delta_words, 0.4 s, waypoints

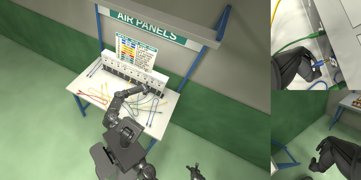R 524 1160 155, -29 78 55, 90 42 -13, 14, tips 14 21 90, 14 58 92, 5 37 62, -8 34 56, -18 33 50. L 293 1345 940, 81 58 14, 59 -75 -31, 4, tips 15 -27 91, 15 -48 93, 6 -38 53, -9 -36 46, -18 -35 42. Base. Camera 2212, 8 81 58, 99 -10 0

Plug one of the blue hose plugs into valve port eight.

R right 0 tipaway 0 open 1i500501500m500500500l500500499 L left 3 down 1 close 4t502488494i503512492m500500500r500500500l500500500 B500500500
